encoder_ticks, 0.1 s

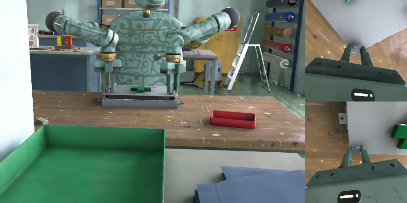R joints 121 33 -109 106 -107 92 -152, 506 -135 77, 0 0 -100, -25 97 0, 26. L joints 129 31 -119 107 129 -82 136, 506 141 78, 0 0 -100, -71 70 0, 28. Torso joints 203. Base. Camera 1954 113 377, -97 -4 -24, -4 100 2
3420,2424,807,3251,835,3090,314,26,3510,2401,693,3260,3517,1111,3599,28,203,0,0,2048

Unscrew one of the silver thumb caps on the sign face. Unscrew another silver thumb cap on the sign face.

3422,2422,804,3251,833,3094,309,41,3509,2404,692,3264,3516,1112,3600,41,203,0,0,2048
